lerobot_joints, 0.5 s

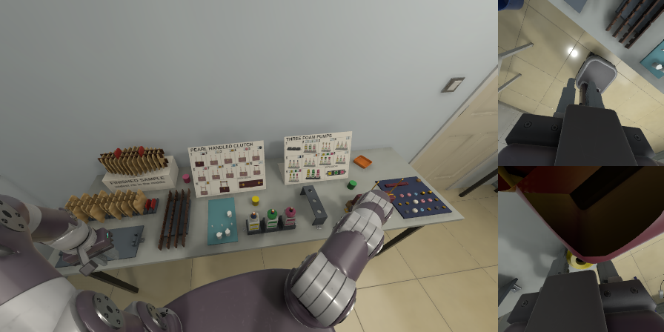R joints 61 90 7 39 0 44 -30, 315 -651 14, 0 0 -100, -51 -86 0, 46. L joints 36 -1 36 110 0 35 -18, 305 361 301, 0 0 -100, 31 -95 0, 22. Torso joints 817. Base. Camera 19 -21 914, 67 -16 -73, -24 -97 0
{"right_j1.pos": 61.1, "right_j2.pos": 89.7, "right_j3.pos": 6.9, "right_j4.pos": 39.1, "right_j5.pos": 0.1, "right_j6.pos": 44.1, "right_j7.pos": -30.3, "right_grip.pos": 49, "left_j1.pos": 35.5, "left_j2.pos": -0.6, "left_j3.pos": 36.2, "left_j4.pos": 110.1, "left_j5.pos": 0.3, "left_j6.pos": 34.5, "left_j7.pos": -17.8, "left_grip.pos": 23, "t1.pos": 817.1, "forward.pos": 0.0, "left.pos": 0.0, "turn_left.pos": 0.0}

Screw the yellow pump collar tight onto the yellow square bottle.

{"right_j1.pos": 60.2, "right_j2.pos": 72.1, "right_j3.pos": 13.4, "right_j4.pos": 53.8, "right_j5.pos": 0.1, "right_j6.pos": 40.2, "right_j7.pos": -34.3, "right_grip.pos": 38, "left_j1.pos": 35.6, "left_j2.pos": -0.5, "left_j3.pos": 36.2, "left_j4.pos": 110.0, "left_j5.pos": 0.3, "left_j6.pos": 34.5, "left_j7.pos": -17.9, "left_grip.pos": 23, "t1.pos": 817.2, "forward.pos": 0.1, "left.pos": -0.1, "turn_left.pos": 0.0}
